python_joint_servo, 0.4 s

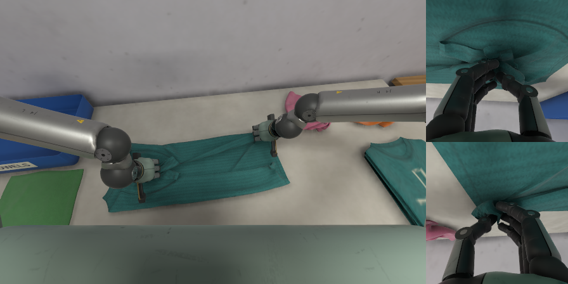R joints 93 48 -122 116 -43 -35 50, 548 -209 37, 49 7 -87, -13 99 0, 4, tips 0 -8 144, 23 8 146, 0 13 148, -23 8 146. L joints 93 47 -126 143 -71 -49 101, 377 234 51, 41 6 -91, -14 99 0, 0, tips 0 7 144, 23 -6 146, 0 -11 148, -23 -6 146. Torso joints 738. Base. Head 0 58. Camera 124 0 650, 53 0 -85, 0 -100 0
right.servo_j([1.624, 0.833, -2.134, 2.028, -0.747, -0.610, 0.872])
right.gripper.move(0.004)
right.move_thumb(0.000, -0.008, 0.144)
right.move_index(0.023, 0.008, 0.146)
right.move_middle(0.000, 0.013, 0.148)
right.move_ring(-0.023, 0.008, 0.146)
left.servo_j([1.630, 0.812, -2.196, 2.489, -1.246, -0.852, 1.763])
left.gripper.move(0.000)
left.move_thumb(0.000, 0.007, 0.144)
left.move_index(0.023, -0.006, 0.146)
left.move_middle(0.000, -0.011, 0.148)
left.move_ring(-0.023, -0.006, 0.146)
torso.move(0.738)
base.move(0.000, 0.000, 0.000)
head.move(-0.002, 1.011)

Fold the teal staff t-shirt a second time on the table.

right.servo_j([1.625, 0.844, -2.136, 2.038, -0.746, -0.615, 0.868])
right.gripper.move(0.013)
right.move_thumb(0.000, -0.017, 0.145)
right.move_index(0.023, 0.016, 0.148)
right.move_middle(0.000, 0.013, 0.146)
right.move_ring(-0.023, 0.014, 0.146)
left.servo_j([1.628, 0.812, -2.198, 2.492, -1.248, -0.857, 1.767])
left.gripper.move(0.010)
left.move_thumb(0.000, 0.015, 0.144)
left.move_index(0.023, -0.012, 0.147)
left.move_middle(0.000, -0.012, 0.147)
left.move_ring(-0.023, -0.012, 0.146)
